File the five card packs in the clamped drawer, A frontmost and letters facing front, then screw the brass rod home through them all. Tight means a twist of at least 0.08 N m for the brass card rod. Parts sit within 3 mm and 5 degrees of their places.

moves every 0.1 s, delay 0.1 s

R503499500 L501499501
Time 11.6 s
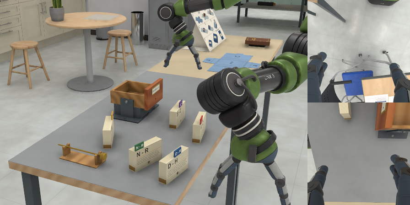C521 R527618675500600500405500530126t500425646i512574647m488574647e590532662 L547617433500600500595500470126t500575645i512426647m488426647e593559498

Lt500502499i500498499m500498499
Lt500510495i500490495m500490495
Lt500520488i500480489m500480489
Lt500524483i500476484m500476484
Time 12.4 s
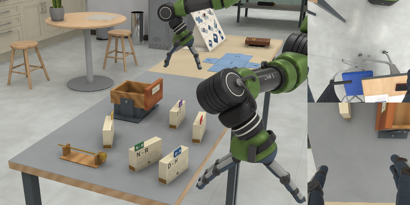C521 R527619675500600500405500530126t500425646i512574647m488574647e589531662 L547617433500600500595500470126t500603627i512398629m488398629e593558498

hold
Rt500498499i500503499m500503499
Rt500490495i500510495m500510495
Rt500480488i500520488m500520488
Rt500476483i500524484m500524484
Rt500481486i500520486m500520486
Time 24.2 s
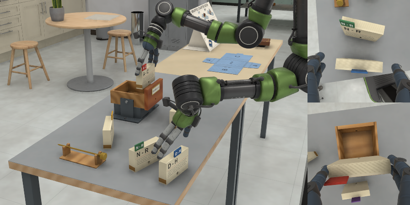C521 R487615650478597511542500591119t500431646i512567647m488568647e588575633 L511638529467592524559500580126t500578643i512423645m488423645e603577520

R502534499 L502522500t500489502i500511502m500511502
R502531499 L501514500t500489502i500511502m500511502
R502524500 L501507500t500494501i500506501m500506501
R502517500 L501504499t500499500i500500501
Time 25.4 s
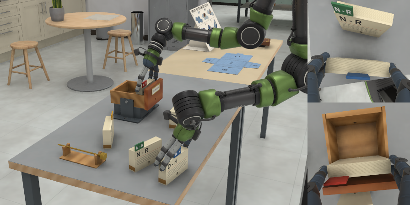C521 R487631650478597511542500591126t500427645i512570646m488571646e589575632 L512647529467592524559500581120t500569646i512432647m488432647e601577520

hold
hold
Rt500499500
Ri500501500 L501499501
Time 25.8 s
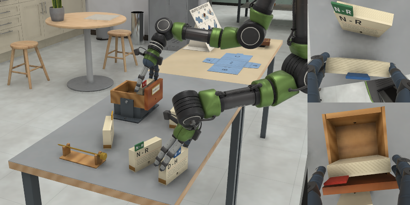C521 R487631650478597511542500591126t500421643i512577645m488577644e589575632 L512647529467592524559500580120t500569646i512432647m488432647e601577520

L500490504500499500500
R501497500 L499480510
R502488501 L495468522
R503478505 L493461534500498501500
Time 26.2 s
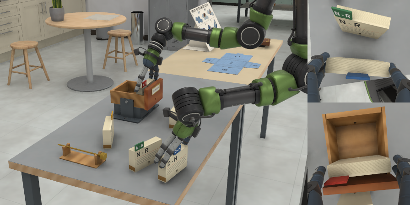C521 R487630650478597511542500591126t500421644i512578645m488578644e589575632 L511643531467592523559500581120t500569646i512432647m488432647e603577520

R506470515 L490456546500497501500
R509467528 L489454553501497500500
R512472543 L487454558501497500500
R515480554 L486454560501497500500
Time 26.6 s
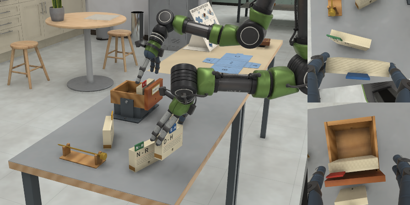C521 R489622655478597511542500591126t500421644i512577645m488578644e589575633 L508631544467592522556501583120t500569646i512432647m488432647e603577517

R517489561 L486454561501497500500
R519497564 L486453561501497501500
R519504564 L487454560501497501500
R519510562 L487454560501497500500
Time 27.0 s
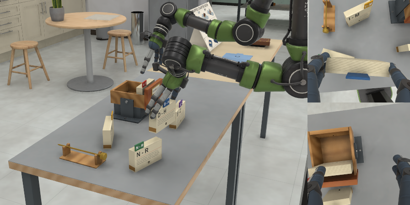C521 R494619677478597510542500591126t500421644i512577645m488578644e587573641 L502616565466592521553501585120t500569646i512432647m488432647e594578514

R517512557 L487454560501497500500
R515513551 L487455561501497500500
R513511542 L486459562
R511509532 L485466565501497500500
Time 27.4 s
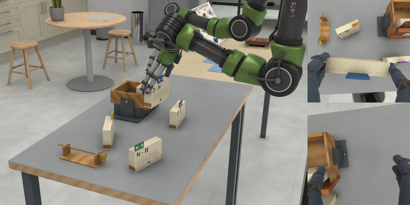C521 R498623692478597510542500591126t500421644i512577645m488578644e585571646 L498604582465592520550501586120t500569646i512432647m488432647e584579518

R507505520 L484476568
L484486571501497500500
L484493572501497501500
L483496573501497501500
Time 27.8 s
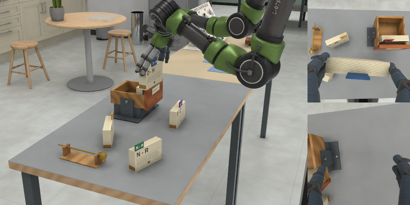C521 R500625699478597510542500591126t500421644i512577645m488578644e584570650 L493597603465592519548500588120t500569646i512432647m488432647e571577528

R501499499 L483499573501497501500
L483501573501497500500
L484508571500497500500
L484515569501497500500
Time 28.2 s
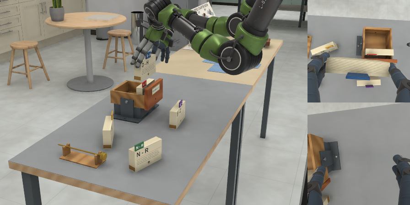C521 R500625699478597511542500591126t500421644i512577645m488578644e584570650 L487597627464592518545500590120t500569646i512432647m488432647e560571541

L486523562
L487527554501498501500
L490526543500498501500
L492522532
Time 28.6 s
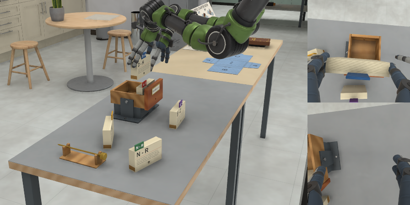C521 R500625699478597511542500591126t500421644i512577645m488578644e584570650 L482604647464592517542500591120t500569646i512432647m488432647e553563555

L495514519
hold
hold
hold
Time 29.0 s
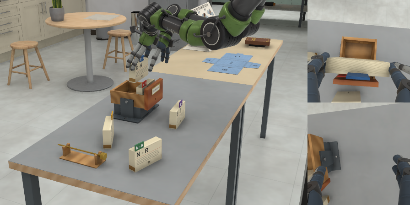C521 R500625699478597511542500591126t500421644i512577645m488578644e584570650 L480609654463592516541501591120t500569646i512432647m488432647e549558562

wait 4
R501498498 L500499498
hold
hold
L501498498
